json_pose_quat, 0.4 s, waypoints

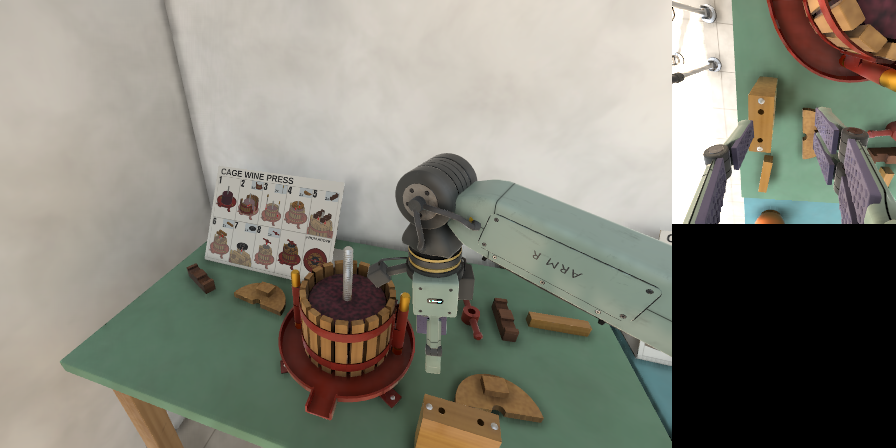R 587 -15 225, 1 -13 -99, 100 8 0, 58. Base. Camera 242 27 615, 82 26 -51, 30 -95 0
{"arm": {"position": [0.587, -0.015, 0.225], "rotation": [0.048, 0.676, 0.734, -0.044], "gripper": 0.058}, "base": [0.000, 0.000, 0.000]}

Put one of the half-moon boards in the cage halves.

{"arm": {"position": [0.676, -0.118, 0.160], "rotation": [0.145, 0.649, 0.735, -0.129]}}
